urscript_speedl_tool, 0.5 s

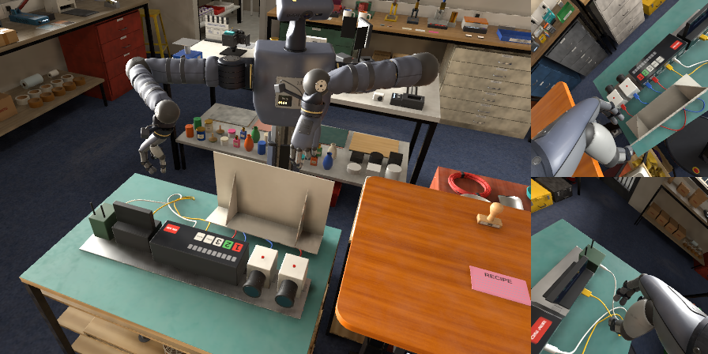R -339 742 1002, 21 96 -16, -90 26 34, 28, tips 15 25 124, 24 68 125, 7 69 125, -10 40 66, -22 39 59. L 129 600 907, 16 91 37, 36 -41 84, 48, tips 15 -15 124, 23 -78 126, 6 -79 126, -10 -40 66, -22 -39 59. Base. Camera 979, 2 60 80, 100 -4 0

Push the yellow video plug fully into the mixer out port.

halt
